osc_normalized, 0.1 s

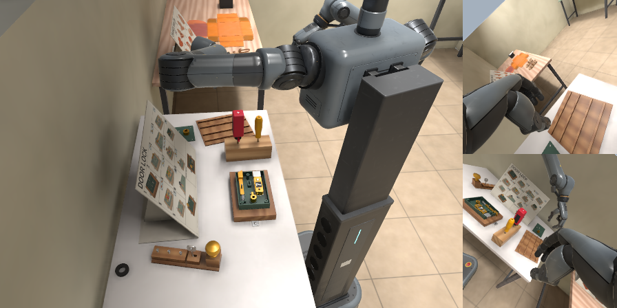R 423 -61 343, 0 1 -100, 18 98 2, 24, tips 17 26 124, 25 68 125, 6 67 125, -13 40 67. L 521 270 258, 1 0 -100, -82 57 0, 38, tips 17 -20 124, 26 -74 125, 6 -74 124, -13 -40 67. Base. Camera -641 665 1005, 68 -27 -69, -37 -93 -1

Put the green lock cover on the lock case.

[0.000, 0.000, 0.000, 0.000, 0.000, 0.000, 0.49, 0.000, 0.000, 0.000, 0.000, 0.000, 0.000, 0.000, 0.000, 0.000, 0.000, 0.000, 0.000, 0.017, 0.070, -0.092, 0.001, 0.004, 0.242, 0.21, 0.000, 0.000, 0.000, 0.000, 0.000, 0.000, 0.000, 0.000, 0.000, 0.000, 0.000, 0.000, 0.000, 0.000, 0.000]
